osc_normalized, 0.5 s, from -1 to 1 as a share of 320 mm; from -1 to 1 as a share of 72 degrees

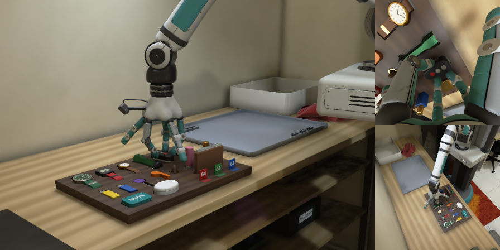R 568 196 821, 0 0 -100, -20 -98 0, 35, tips 0 -24 147, 113 -37 129, 16 23 147, -13 20 148, -112 -36 130. Base. Camera -108 1140 1179, 52 -82 -24, -85 -53 -1

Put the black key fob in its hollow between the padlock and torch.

[0.001, 0.000, -0.007, 0.000, 0.000, 0.000, 0.53, 0.000, -0.025, 0.010, 0.000, 0.000, 0.000, 0.011, 0.019, 0.007, -0.010, 0.022, 0.008, 0.000, 0.000, 0.000, 0.000, 0.000, 0.000]
